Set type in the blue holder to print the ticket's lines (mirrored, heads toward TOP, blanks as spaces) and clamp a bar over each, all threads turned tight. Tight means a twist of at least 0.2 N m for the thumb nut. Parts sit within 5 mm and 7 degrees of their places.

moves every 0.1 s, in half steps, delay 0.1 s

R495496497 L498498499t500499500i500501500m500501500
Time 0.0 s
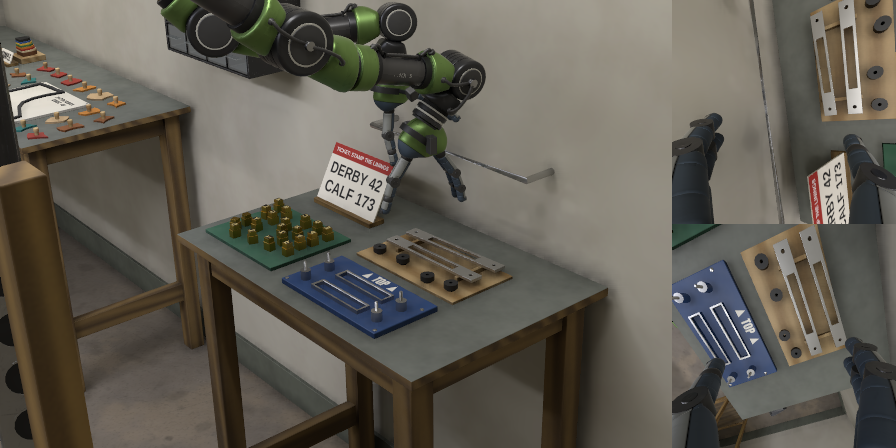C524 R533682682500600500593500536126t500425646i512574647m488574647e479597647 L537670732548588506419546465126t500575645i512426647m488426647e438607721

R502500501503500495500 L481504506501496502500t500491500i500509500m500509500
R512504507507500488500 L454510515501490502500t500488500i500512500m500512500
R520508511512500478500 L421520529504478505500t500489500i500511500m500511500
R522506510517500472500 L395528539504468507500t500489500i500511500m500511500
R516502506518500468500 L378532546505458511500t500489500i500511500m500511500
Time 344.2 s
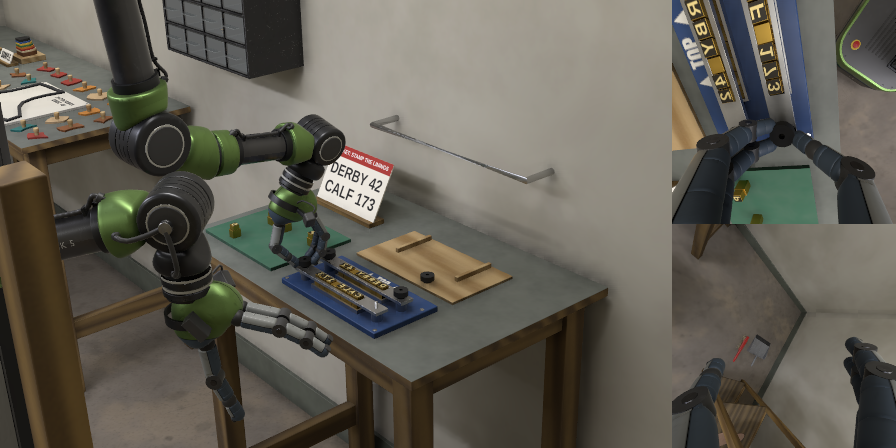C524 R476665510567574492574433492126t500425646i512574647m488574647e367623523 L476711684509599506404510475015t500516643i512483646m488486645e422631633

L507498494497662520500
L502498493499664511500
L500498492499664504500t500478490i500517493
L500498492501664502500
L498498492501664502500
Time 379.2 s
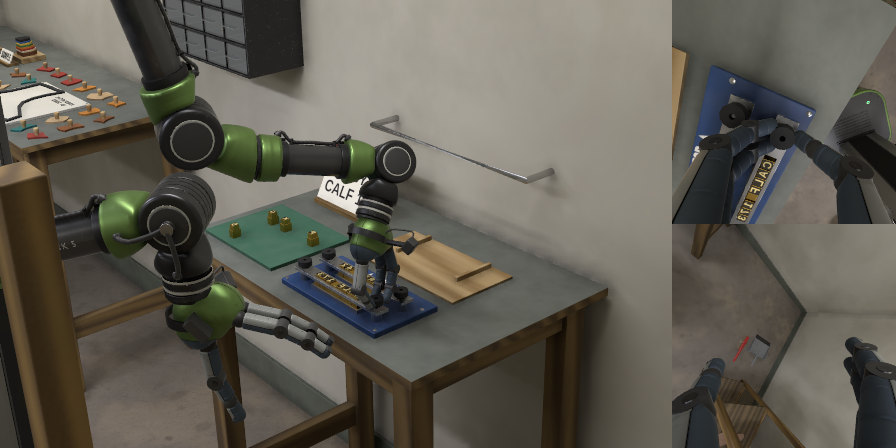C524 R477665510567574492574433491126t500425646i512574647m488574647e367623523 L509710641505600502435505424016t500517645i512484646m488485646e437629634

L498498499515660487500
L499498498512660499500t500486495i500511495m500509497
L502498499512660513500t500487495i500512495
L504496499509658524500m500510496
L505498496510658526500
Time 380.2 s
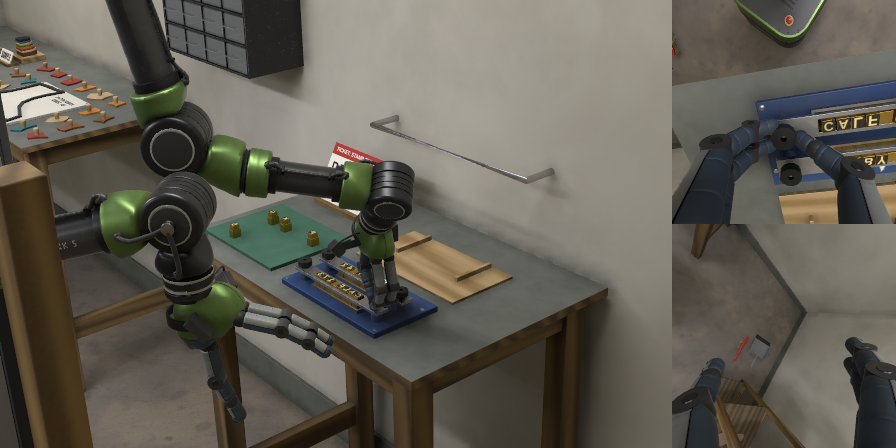C524 R477665510567574492574433491126t500425646i512574647m488574647e367623523 L509710641500600499471501596016t500518645i512485645m488486645e433630628

L497498497502664499500
L497498497503662497500t500481492
L497498497503656497500t500489496i500507497m500506498
L497496497503640495500t500499500i500501500m500501500
L497498497501624496500t500501500i500499500m500498500
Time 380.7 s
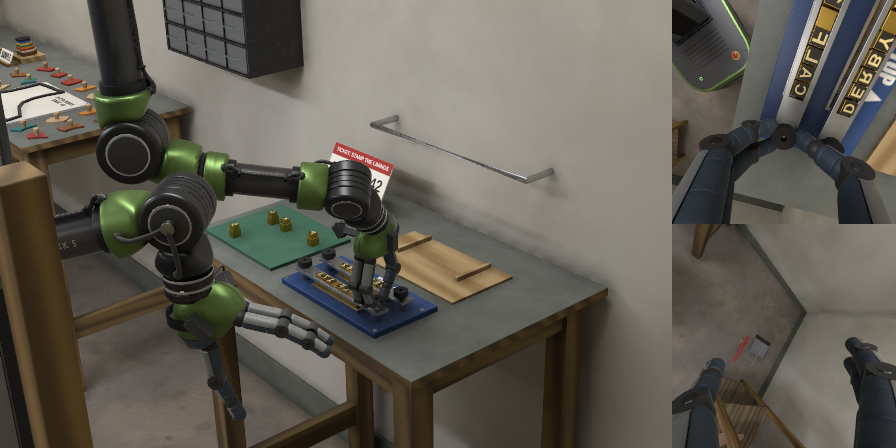C524 R477665510567574492574433491126t500425646i512574647m488574647e367623523 L509711641498600499571502571016t500519645i512485645m488486645e416632628

L498498499501600496500t500502500i500497500m500497500
L500498500501564496500t500502499i500496500m500495500
Lt500503499i500493500m500493500
Lt500504500i500494501m500493501
Li500495501
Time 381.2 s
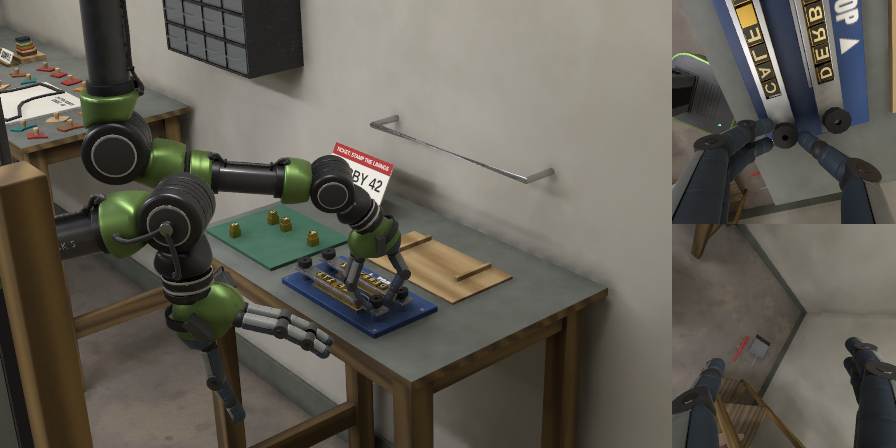C524 R476665510567574492574433491126t500425646i512574647m488574647e367623523 L509710641500600500597500525026t500524645i512480646m488480645e410631627

Lt500501501i500497501m500497501
Lm500498501
L498498501500486500500
L498496501500456500500i500499500
L498494501500424500500
L500494500500394500500
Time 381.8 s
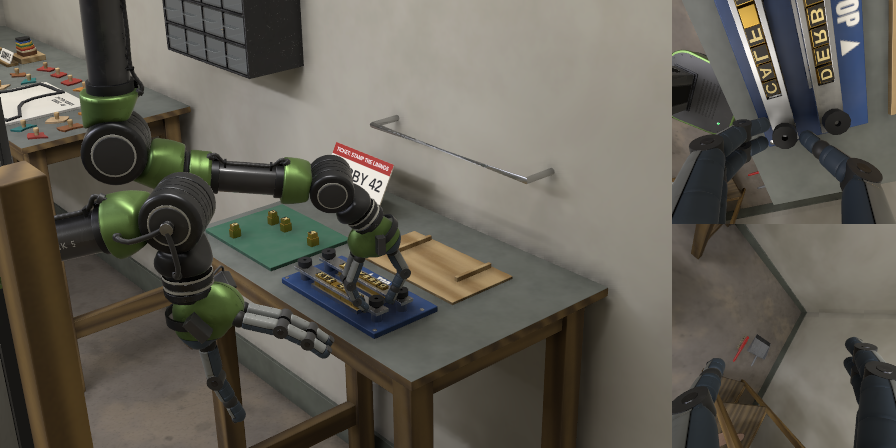C524 R476665510567574492574433491126t500425646i512574647m488574647e367623523 L509710641500600500593500536032t500526646i512476647m488476647e410631628

L500496500502372499500
L502496501502356499500
L502496501503346497500
L503496503504340499500
L501498502504338499500
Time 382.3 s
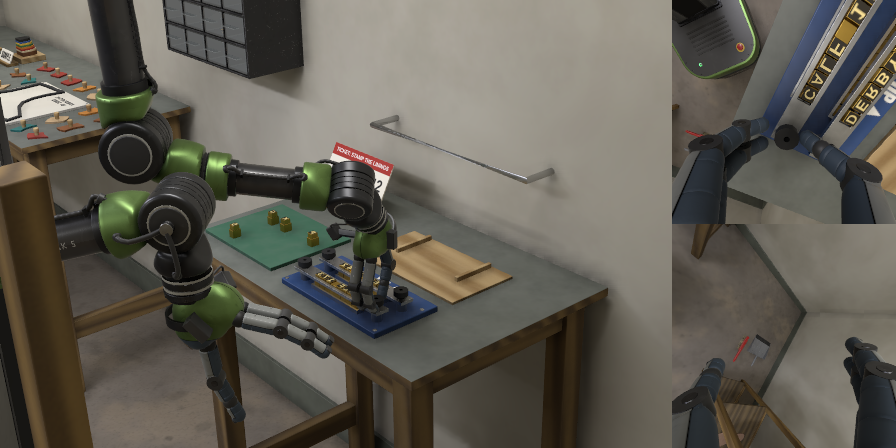C524 R476665510567574492574433491126t500425646i512574647m488574647e367623523 L509710641500600499531501595033t500526646i512476647m488476647e422631628

L501498502502338501500
L498498501501338502500
L498496501497340497500
L494496500494342487500
L492498500492342479500
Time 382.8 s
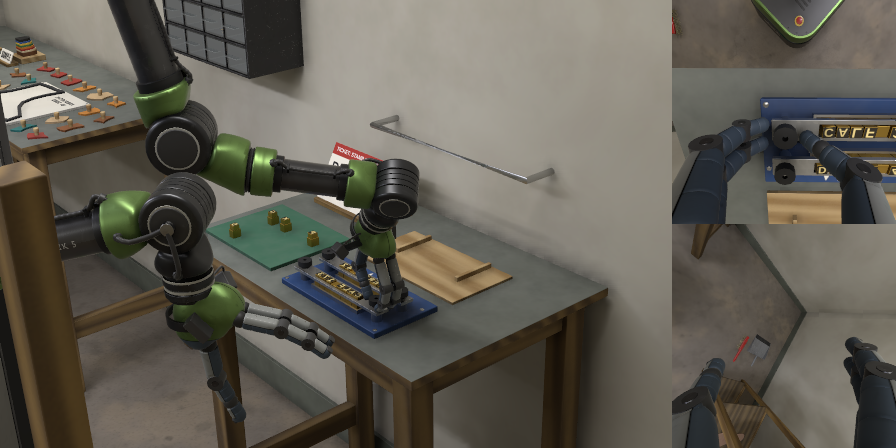C524 R477665510567574492574433491126t500425646i512574647m488574647e367623523 L510710641503600500430502571033t500526646i512476647m488476647e438629628

L492498500489342476500
L494498500489342482500
L496498501486342496500
L500498500484342511500
L502498501484342523500
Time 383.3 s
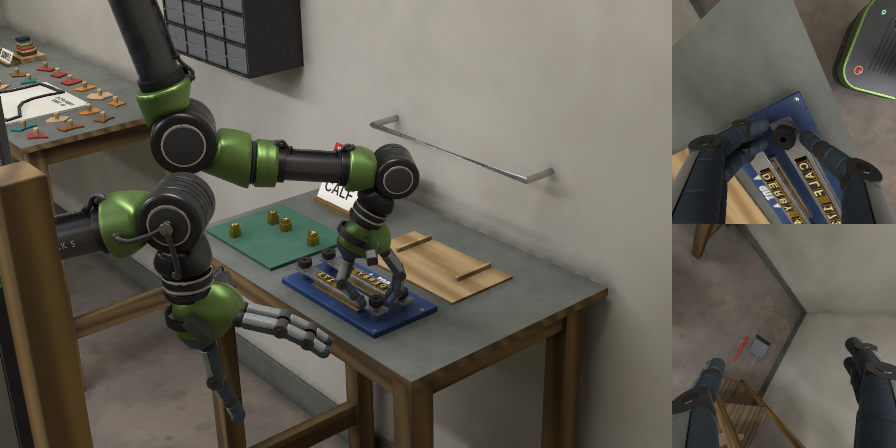C524 R476665510567574492574433491126t500425646i512574647m488574647e367623523 L509710640515599502403515483033t500526646i512476647m488476647e436630631

L502498501484342525500
L500498500487342518500
L498496499490340509500
L495496497494340502500
L493496498496338499500
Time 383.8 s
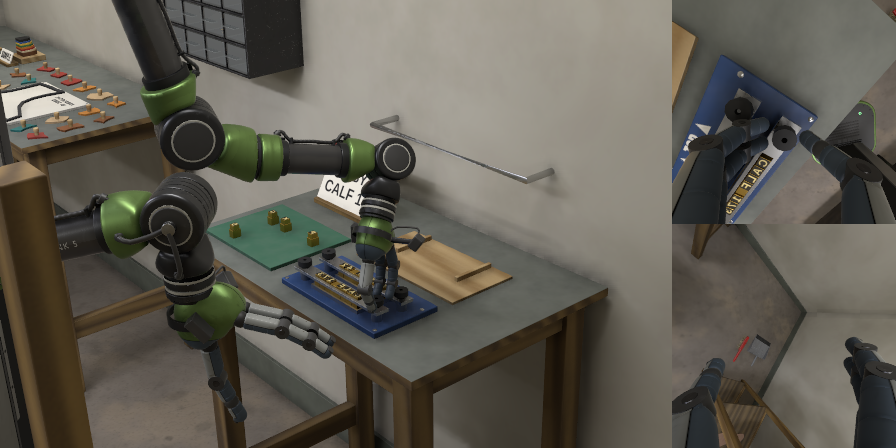C524 R477665510567574492574433491126t500425646i512574647m488574647e367623523 L510710641500600501478501402033t500526646i512476647m488476647e432630633

L495498497498338499500
L498498499499338498500
L498500499499338498500t500499500i500501500m500501500
L499498498499348498500t500495500i500505500m500506500
L499498498501364496500
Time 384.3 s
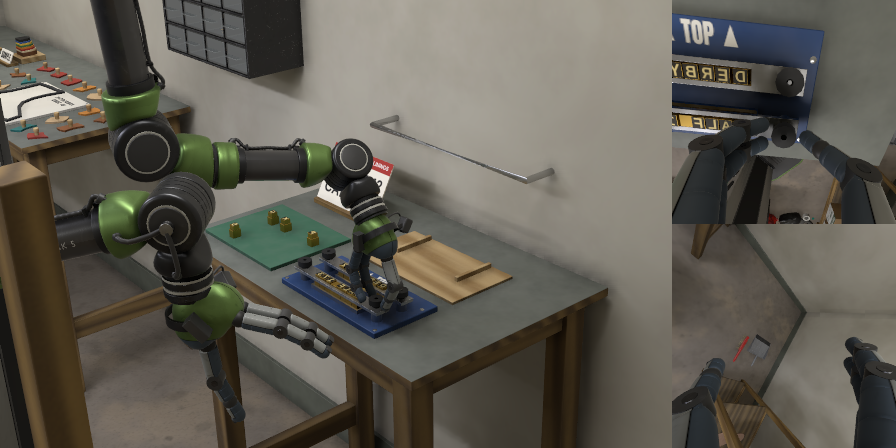C524 R476665510567574492574433491126t500425646i512574647m488574647e367623523 L509710641498600500577501436032t500525646i512476647m488476647e415632628

L502498499501378496500t500495500i500505500m500506500
L501498498501408496500t500499500i500505500m500505500
Lt500498499i500501499m500501499
Lt500491497i500505498m500505498
Lt500483493i500510496m500511495
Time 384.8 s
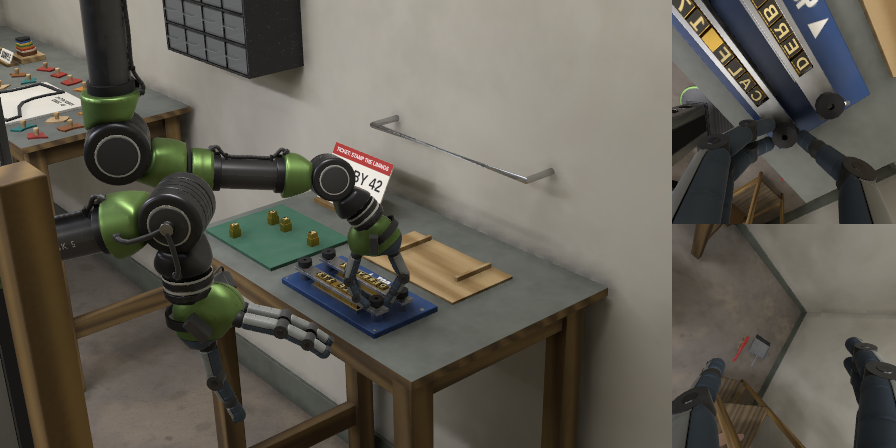C524 R476665510567574492574433491126t500425646i512574647m488574647e367623523 L509710641499600500600501496022t500521646i512482646m488483647e410631627

Lt500477490i500516494m500516494
L498498501t500478489i500517493m500516493
Lt500478490i500518493m500516494
L496498501500522500500t500481492i500517494m500514495
L496498501500554500500t500479490i500518493m500515494
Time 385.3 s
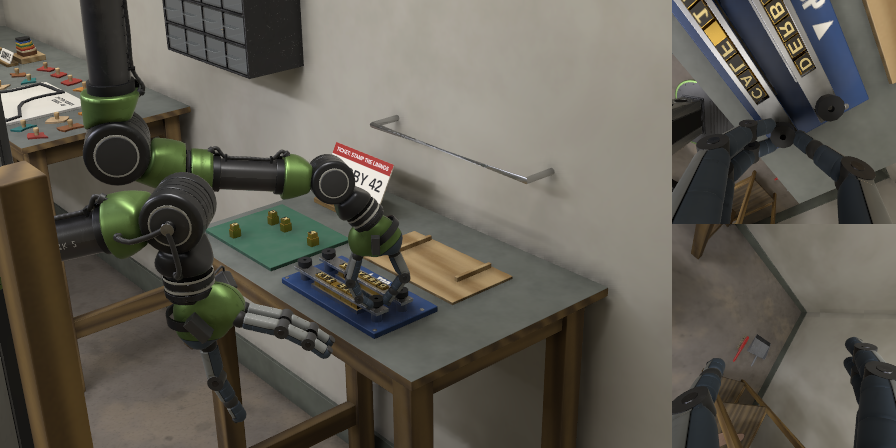C524 R477665510567574492574433491126t500425646i512574647m488574647e367623523 L510710641500600500600500500016t500517644i512483646m488486645e410631627

L496498501500586500500
L498498501499614498500
L498498501499634498500i500517493m500514494
L498496501497650497500
L498496501497658497500
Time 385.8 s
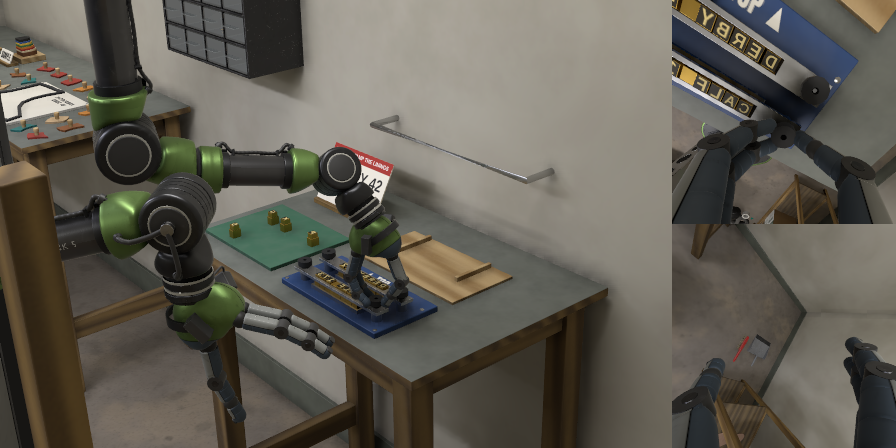C524 R477665509567574492574433491126t500425646i512574647m488574647e367623523 L509710641499600501585502448015t500518644i512483646m488487645e414632628

L500496500496662499500t500479491
L500496500496664499500
L500496500496664501500
L500496500498664501500
L499496498505660494500
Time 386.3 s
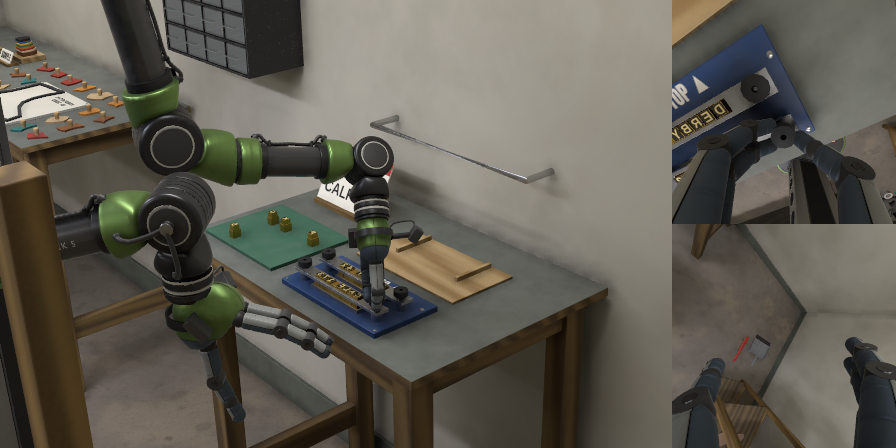C524 R476665510567574492574433491126t500425646i512574647m488574647e367623523 L509710641500600501495501400015t500518644i512483646m488487645e431630633

L498496499509658487500
L497498497513658482500
L497498497515660481500
L497496497512662492500
L499496498512662505500t500481492
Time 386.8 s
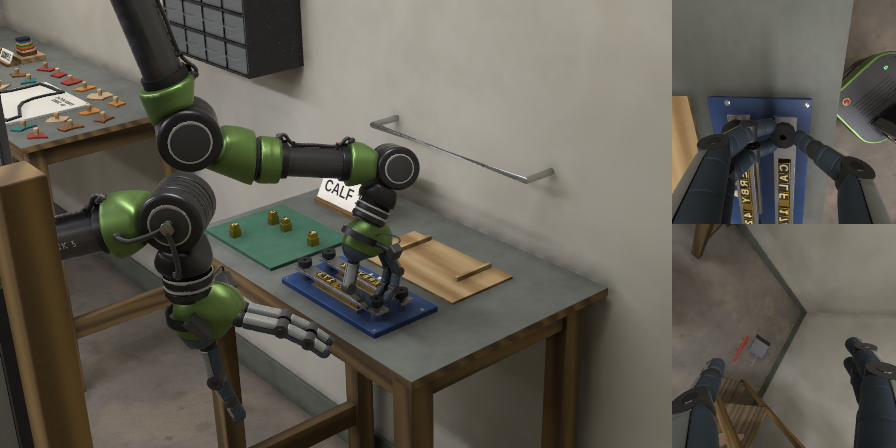C524 R476665510567574492574433491126t500425646i512574647m488574647e367623523 L509710641511599503411512456015t500517644i512483646m488487645e437629632

L503498497510660520500
L503498497508658527500
L503498495509660524500
L501498496506662515500
L499498496506662507500
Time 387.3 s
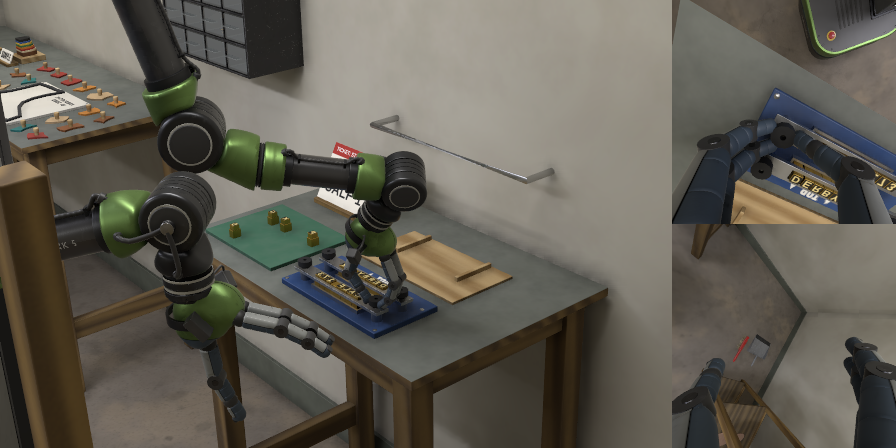C524 R477665510567574492574433492126t500425646i512574647m488574647e367623523 L509710641502600499425502566015t500518644i512484645m488487645e438629628

L497498497505664503500
L497498497504664501500
L495498497502664499500
L495498497502664499500
L495498497501662498500t500483493i500513495m500510496
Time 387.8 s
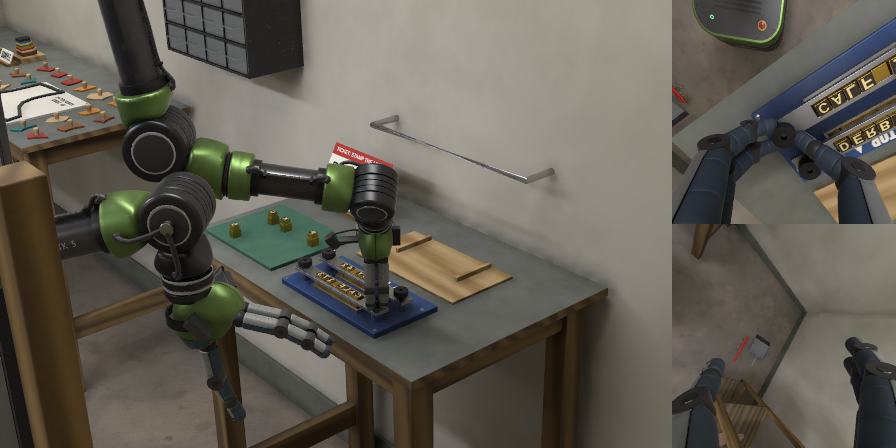C524 R477665510567574492574433491126t500425646i512574647m488574647e367623523 L510710641499600499524501597015t500518644i512484645m488487645e421632628

L496498499503650497500t500493498i500505499m500504499
L496498499503632495500t500501500i500499500m500499500
L496498499501616496500t500502500i500498500m500498500
L498498501501582496500t500502500i500497500m500496500
L501498502501548496500t500503500i500496500m500495500
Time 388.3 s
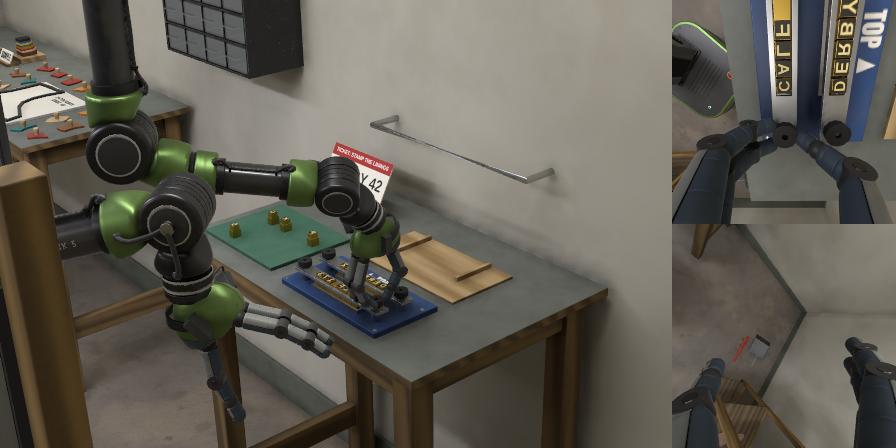C524 R476665510567574492574433491126t500425646i512574647m488574647e367623523 L509710640498600500590502544020t500521645i512483646m488486645e411631628

Li500496500
hold
Li500497500m500495501
Lt500501500i500498501m500495501
L498500501500498500500i500498501m500495501
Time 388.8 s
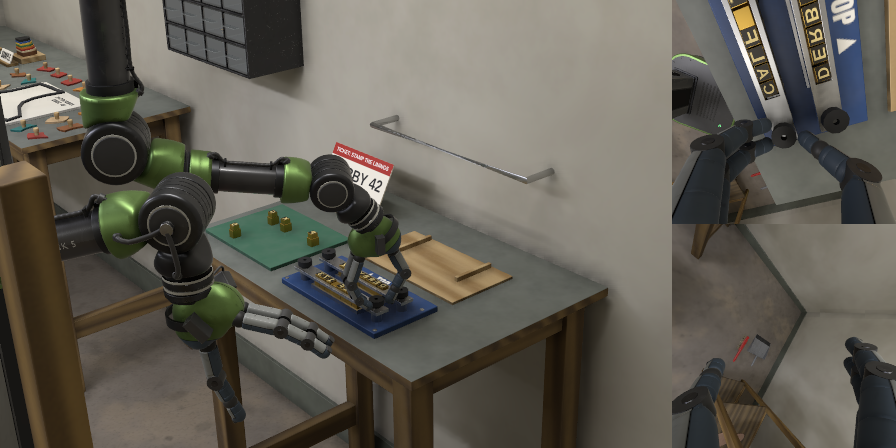C524 R476665510567574492574433491126t500425646i512574647m488574647e367623523 L509710641500600500597500525027t500524645i512478646m488481645e410631627

L498498499500472500500i500498501
L498496499500440500500
L499494498500408500500
L500494500500384500500
L502496501502366499500
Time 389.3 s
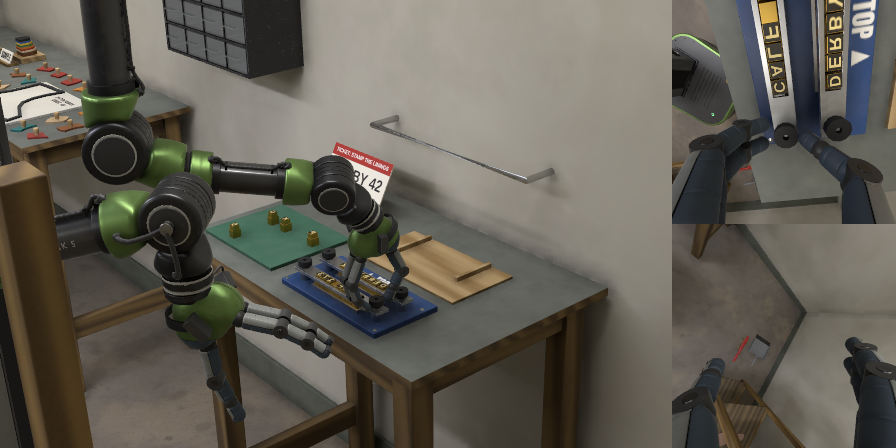C524 R476665510567574492574433491126t500425646i512574647m488574647e367623523 L509710640499600500588501547031t500525645i512476647m488477646e411631628

L503498503502354499500t500501501
L503496503504346499500
L502496501504340499500m500499500
L501496502504338499500
L500498500502338501500
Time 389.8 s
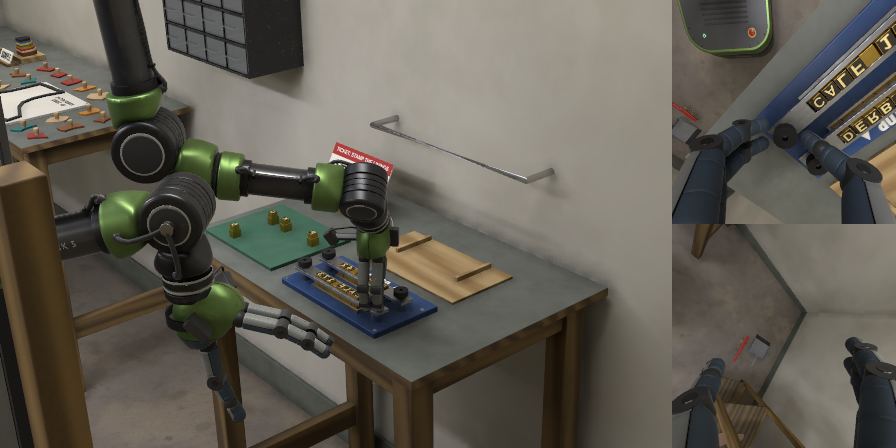C524 R477665510567574492574433491126t500425646i512574647m488574647e367623523 L509710641500600499512501599033t500526646i512476647m488476646e424631628

L498498501500338500500
L496498499496340493500
L494496500491342484500
L492496500490344478500
L492498500489344476500
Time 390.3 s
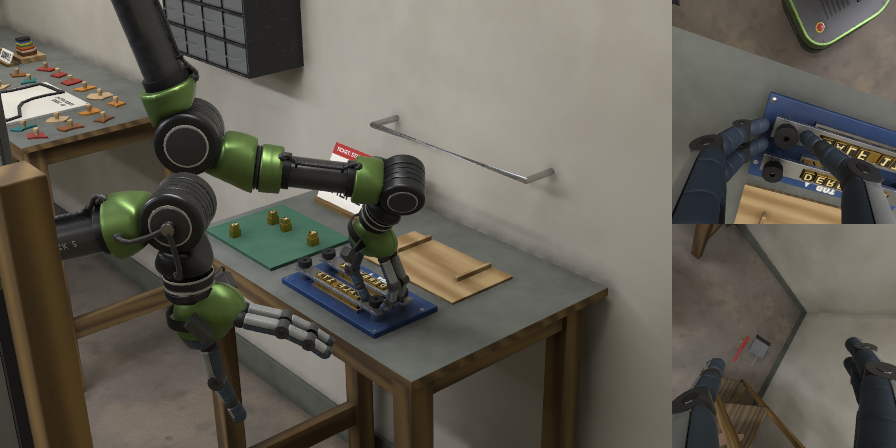C524 R477665510567574492574433491126t500425646i512574647m488574647e367623523 L510710640505600500417505556033t500526646i512476647m488476646e438629629

L494498502488342489500
L496498501486340502500
L501496502484342517500
L502498501482344526500
L502498499484344523500
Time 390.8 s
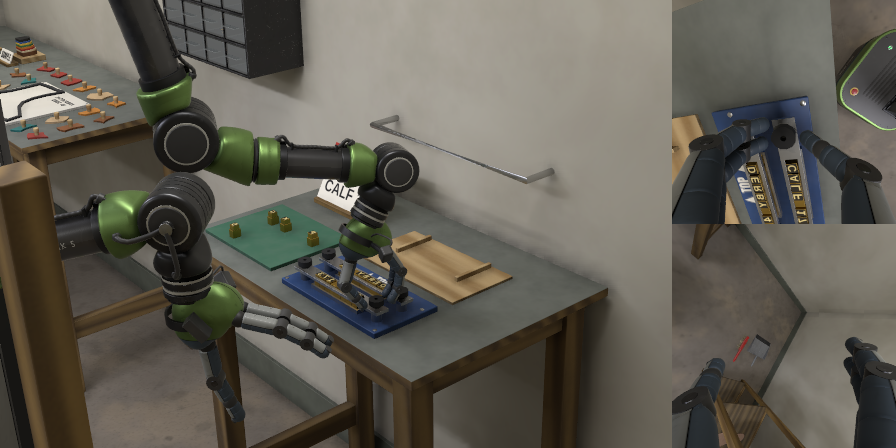C524 R476665510567574492574433491126t500425646i512574647m488574647e367623523 L509710641511599503412512454033t500526646i512476647m488476646e437629632

L499498498487342514500
L497498497493340506500
L495496497496338501500
L495496497498338501500
L496496499498338499500
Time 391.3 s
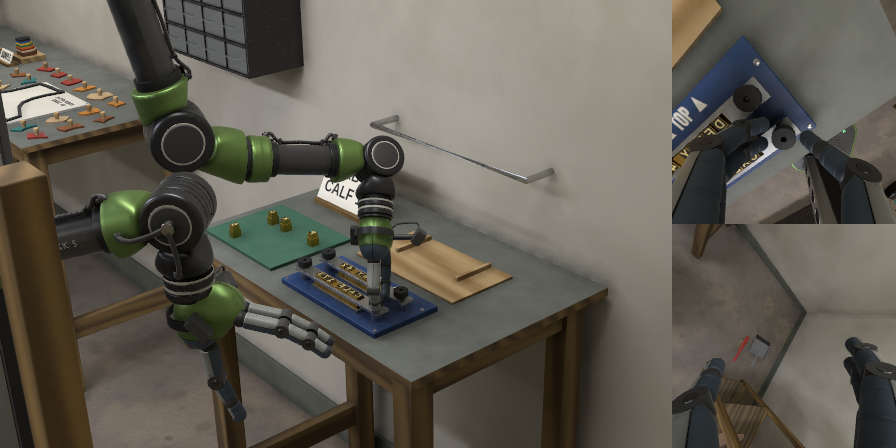C524 R477665510567574492574433491126t500425646i512574647m488574647e367623523 L510710641500600501497501400033t500526646i512476647m488476646e431630633

L498498499499338498500
L498500499499340498500t500495500i500504500m500503501
L499500498501354496500t500494500i500505500m500504501
L499498498501368496500t500494500i500505500m500505500
L502498499501388496500t500494500i500505500m500506500
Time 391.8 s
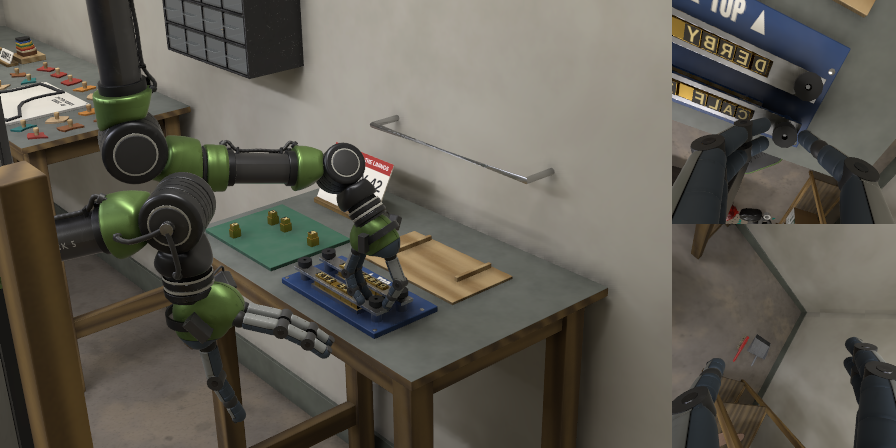C524 R477665510567574492574433491126t500425646i512574647m488574647e367623523 L509710641498600500587502451028t500523646i512478647m488477647e414632628

L502498499501424496500t500497499i500501500m500502499
L502498499501458496500t500491496i500505498m500505498
Lt500485493i500510496m500510496
Lt500484493i500511496m500511496
Lt500481491i500514494m500512495
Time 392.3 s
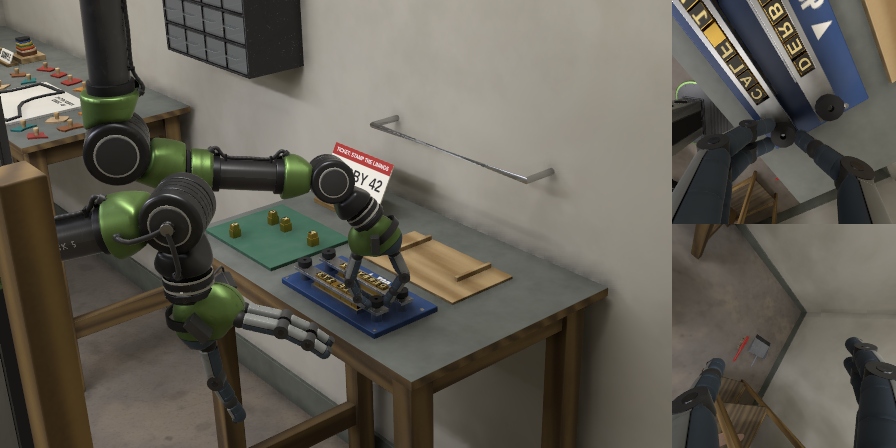C524 R477665509567574492574433491126t500425646i512574647m488574647e367623523 L510710641500600500600500499018t500518645i512482646m488484645e410631627

Lt500479491i500516494m500513495
L496496501500508500500t500479490i500517493
L496496501500536500500t500478490i500518493m500514495
L496496501500566500500
L496496501500598500500m500513495
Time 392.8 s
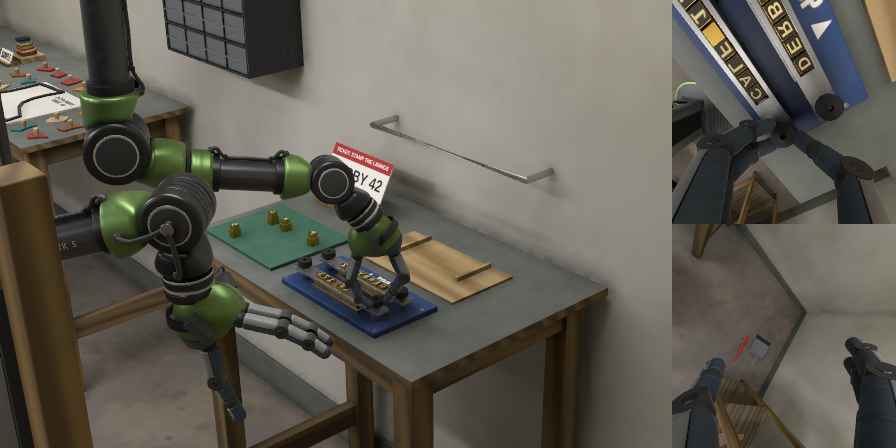C524 R477665510567574492574433491126t500425646i512574647m488574647e367623523 L510710641500600500600500492016t500517644i512483646m488486645e410631627

L498496501500624500500
L498496501499642498500
L498496501498654499500t500479491i500516494m500511496
L500496500495662497500
L500496500496664499500
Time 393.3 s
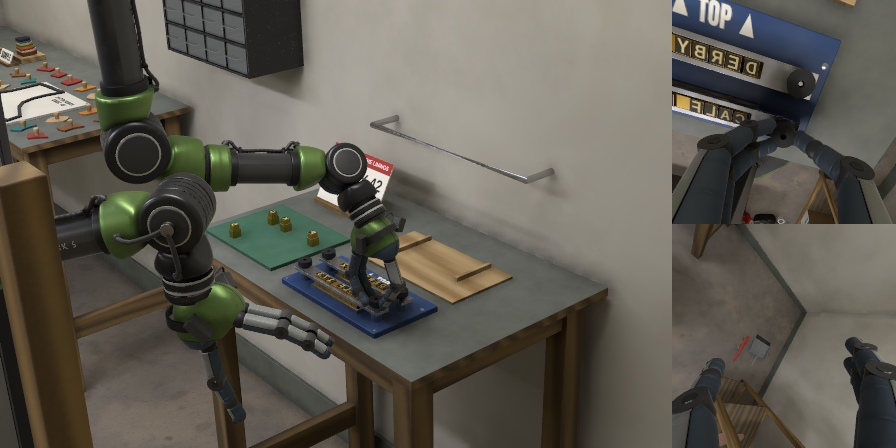C524 R477665509567574492574433491126t500425646i512574647m488574647e367623523 L509710641499600502560502420016t500517644i512483646m488486645e421631630

L500496500496666499500
L500494500496664501500
L500494500499664498500
L500496500506662492500t500480492i500516494
L498496499510660485500
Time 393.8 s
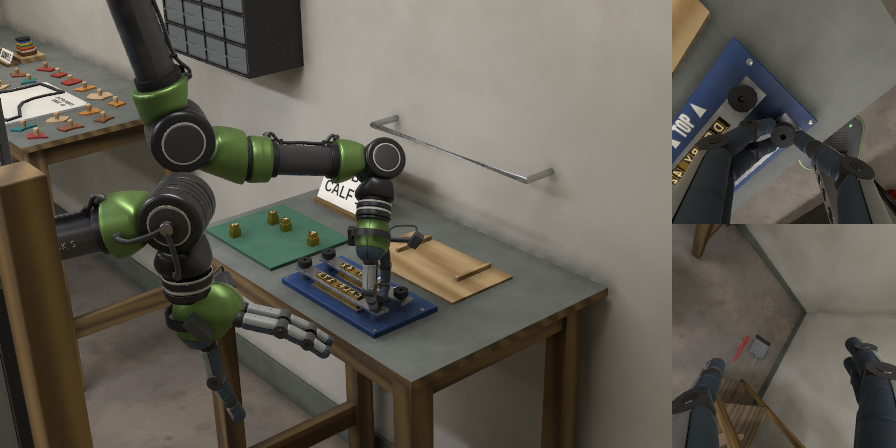C524 R476665510567574492574433491126t500425646i512574647m488574647e367623523 L509710641501600502466502406016t500517644i512483646m488486645e435630634

L498496499513660482500
L498496499513660486500
L499496498512662497500t500482492
L503496497510662512500i500516493m500511495
L505498496507660525500t500484493
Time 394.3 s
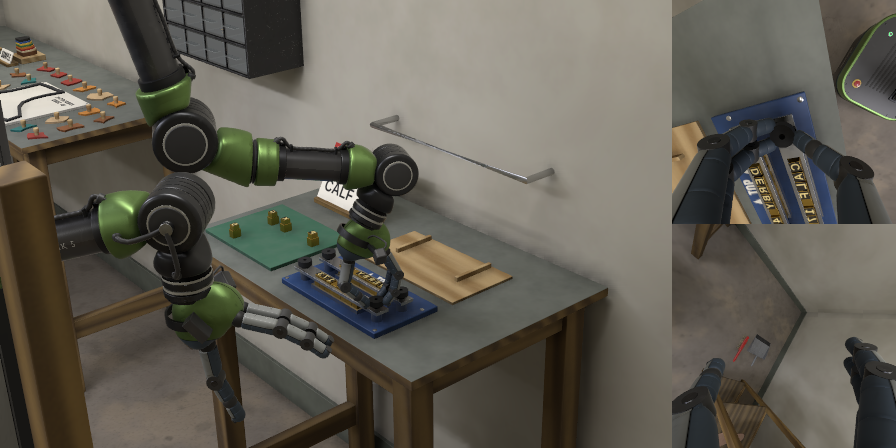C524 R476665510567574492574433491126t500425646i512574647m488574647e367623523 L509710641514599503402514484016t500517644i512482647m488485646e436629631

L505498496508660529500t500484494
L503498495509660523500t500483493
L501498496506662513500t500480492i500516494m500512495
L499498496504664505500t500479491i500516494
L497498497501664504500t500478490
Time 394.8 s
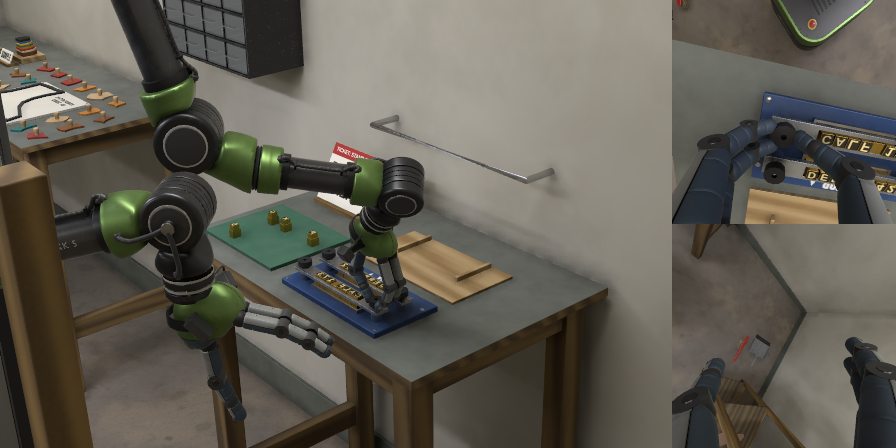C524 R477665510567574492574433491126t500425646i512574647m488574647e367623523 L510711641502600500439501579016t500518644i512484645m488487645e437629628

L497498497502664501500
L495498497502664501500t500479491
L495498497502664499500
L495498497502658499500t500487495i500510496m500507497
L496498499501644498500t500498500i500502500m500501500
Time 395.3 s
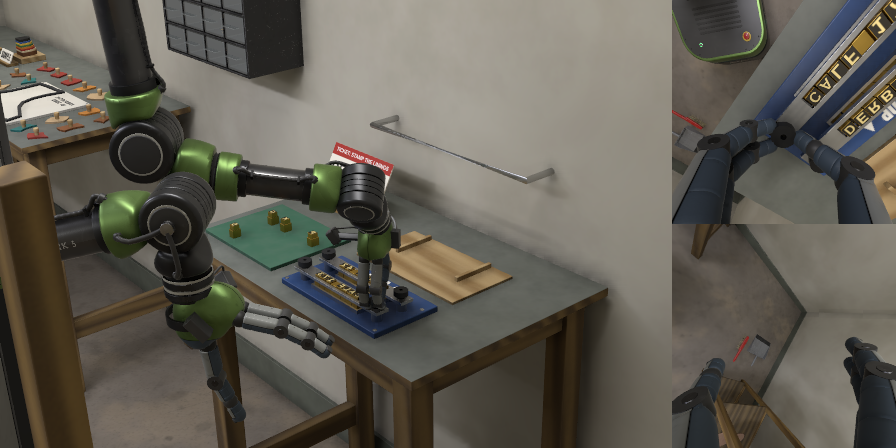C524 R477665510567574492574433491126t500425646i512574647m488574647e367623523 L510711641499600499543501590016t500518644i512483646m488487645e420632628

L496498499501628498500t500501500i500499500m500499500
L496498501501604496500t500502500i500497500m500497500
L498498501501570496500t500502499i500496500m500496500
Lt500503499i500496500m500495500
hold
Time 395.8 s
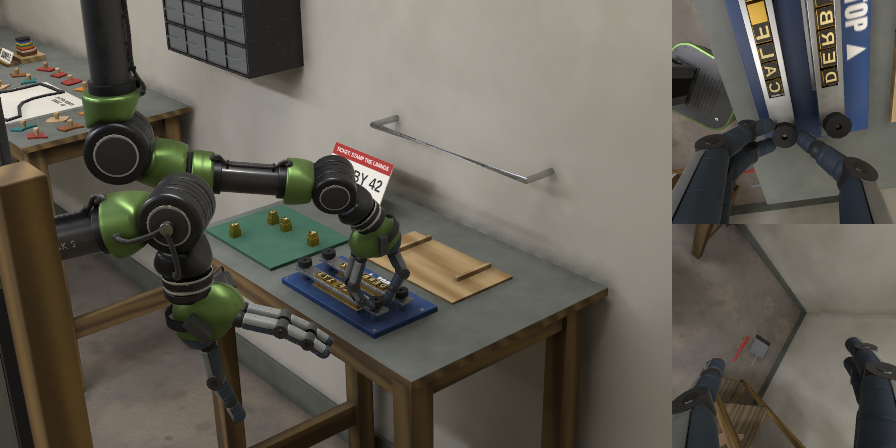C524 R476665510567574492574433491126t500425646i512574647m488574647e367623523 L509710641499600500595501531022t500522645i512481646m488484645e410631627

Li500498500m500497500
Lt500501501i500498500m500496501
Lt500501501i500498500m500496501
L498498501500488500500t500501501m500496501
L498496501500458500500m500497501
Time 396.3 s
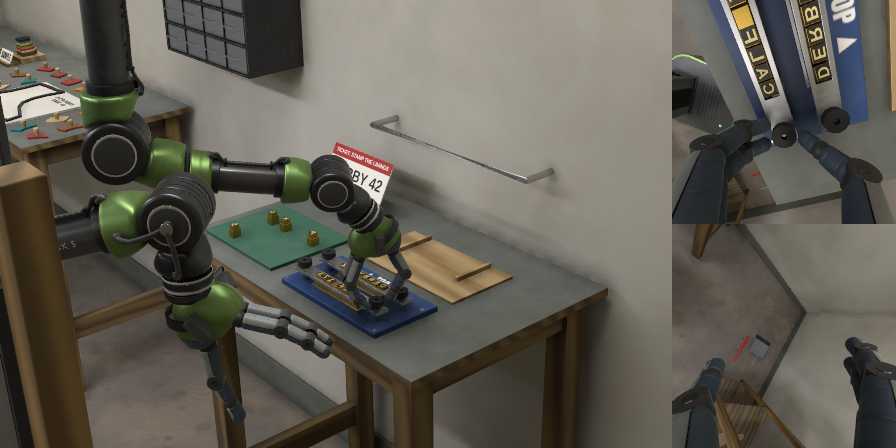C524 R476665510567574492574433491126t500425646i512574647m488574647e367623523 L509710641500600500597500525030t500524645i512477646m488478646e410631627

L500494500500428500500i500499501
L500494500502398499500t500501500
L500494500502374499500
L502496501502356499500
L503496503503346497500
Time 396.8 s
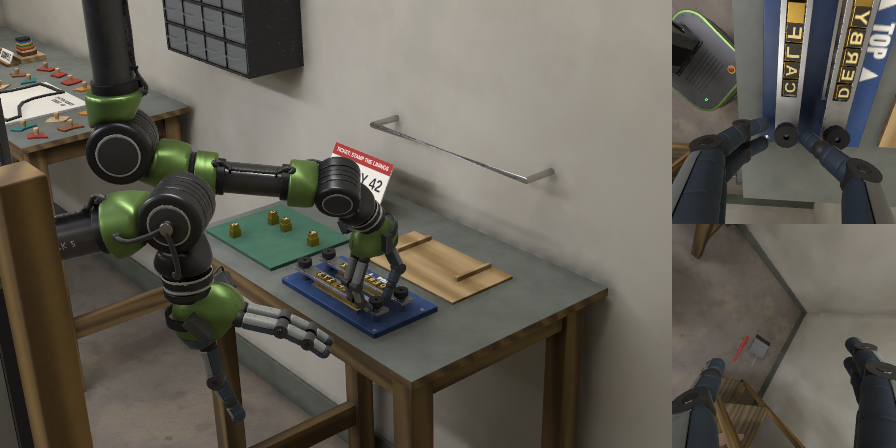C524 R476665510567574492574433491126t500425646i512574647m488574647e367623523 L509710641499600499575501566033t500525645i512476647m488476646e413632628

L503496503504340499500
L501498502504338499500
L500498500502338501500
L498498501501338502500
L498496501497338497500
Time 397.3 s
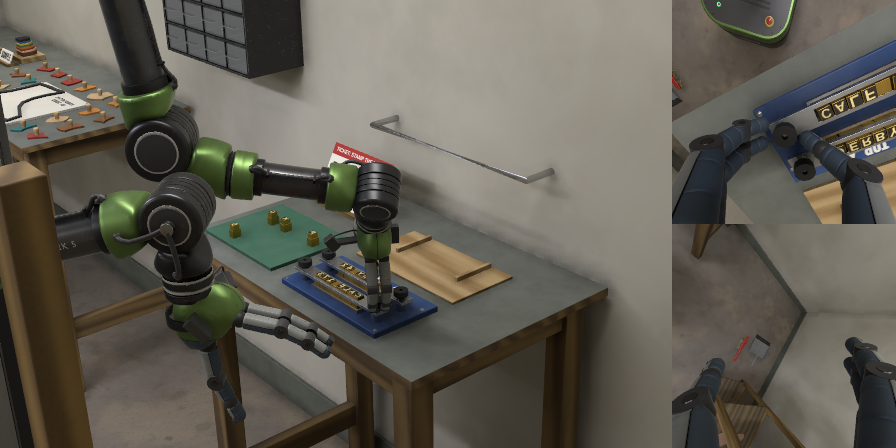C524 R477665510567574492574433491126t500425646i512574647m488574647e367623523 L509710641501600500469501595033t500526645i512476647m488476646e433630627

L494496502492340488500
L494498500490342480500
L492498500489344476500
L494498500489342482500
L494498502488342495500
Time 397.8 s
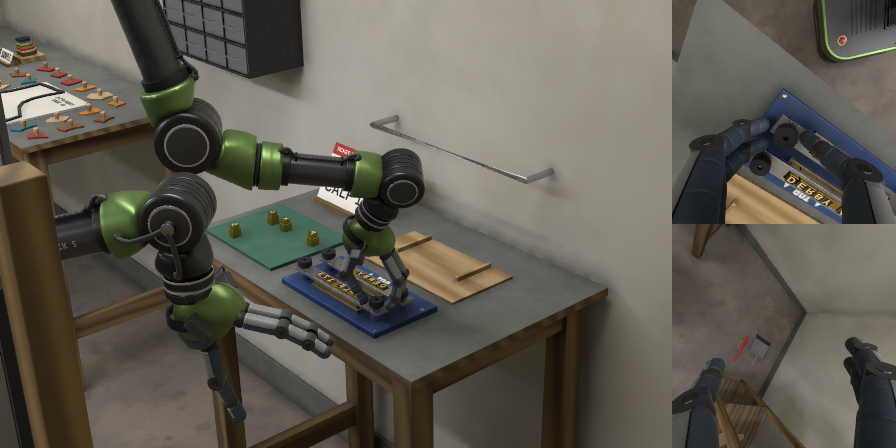C524 R477665510567574492574433491126t500425646i512574647m488574647e367623523 L510710641511599500405511528033t500526645i512476647m488476646e437629630

L498496501486342510500
L502498501484342523500
L502498501482342526500
L500498500485342519500
L498498499490340509500
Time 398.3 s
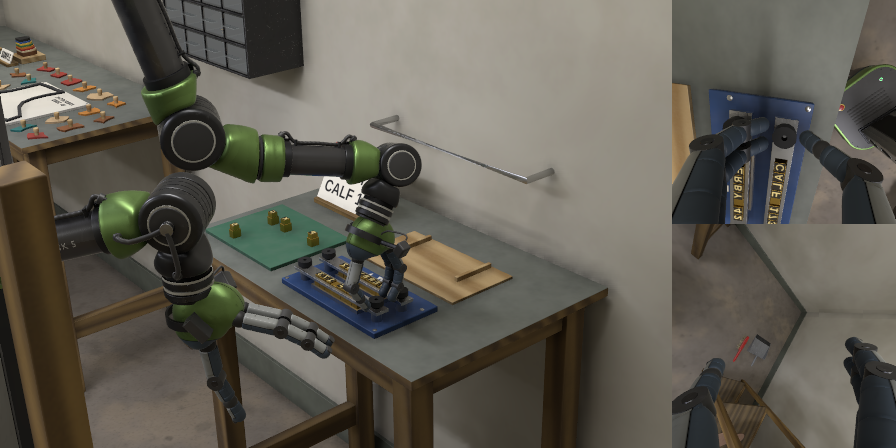C524 R477665510567574492574433491126t500425646i512574647m488574647e367623523 L510710641505600503430505429033t500526645i512476647m488476646e439629633

L495496497495340504500
L495496497498338501500
L495496497498338499500
L497498497499338498500
L498500499499338498500
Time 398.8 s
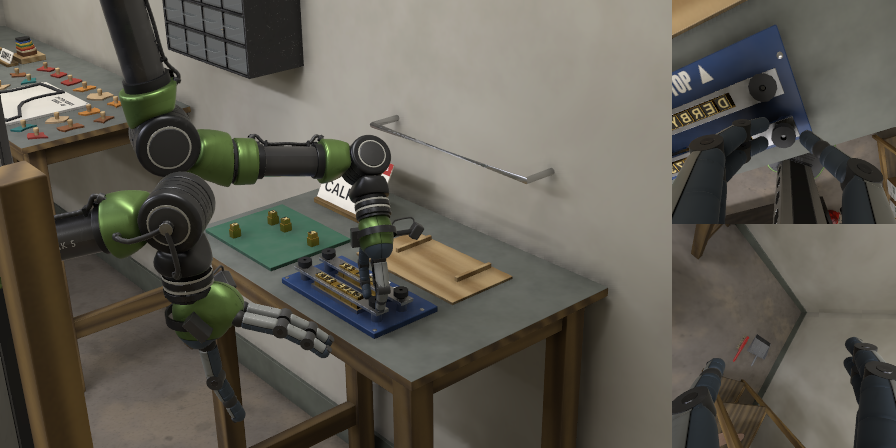C524 R476665510567574492574433491126t500425646i512574647m488574647e367623523 L509710641499600501530501405033t500526645i512476647m488476646e426631631

L499500498499346496500t500496500i500506499m500504500
L500498500501362496500
L500498500501376496500t500496500i500506500m500505500
L501498498501406496500t500496500i500505500m500505500
L503498497501442496500t500501500m500504500
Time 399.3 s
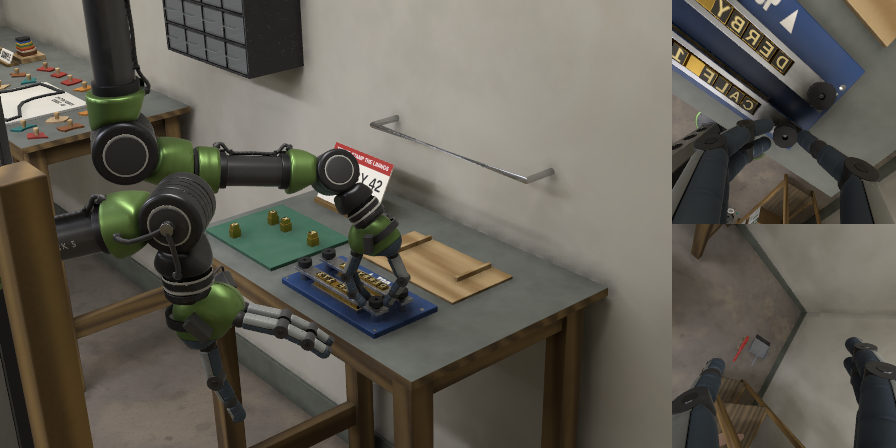C524 R476665510567574492574433491126t500425646i512574647m488574647e367623523 L509710641498600500597502475025t500523645i512481646m488479646e412632627

L501498498501472496500t500497499i500501499m500501499
Lt500489496i500507497m500506497
Lt500482493i500512495m500511495
Lt500488496i500509497m500508498
Lt500486495i500511496m500510497
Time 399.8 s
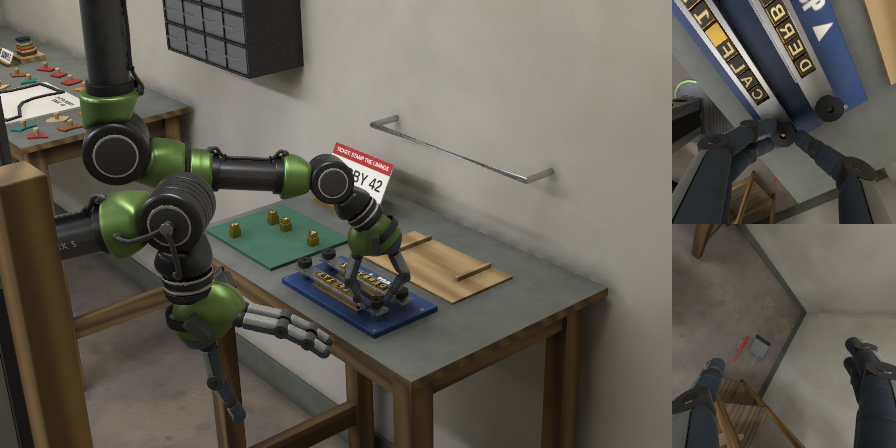C524 R477665510567574492574433491126t500425646i512574647m488574647e367623523 L510710641501600500600499500018t500519644i512484646m488484645e410631627

L498498501500520500500i500512496
L498498501501552502500t500485494i500513495m500511496
L498498501500582500500
L498498499500610500500t500484493i500513495m500512496
L498498499499632498500t500480492i500516494m500515495
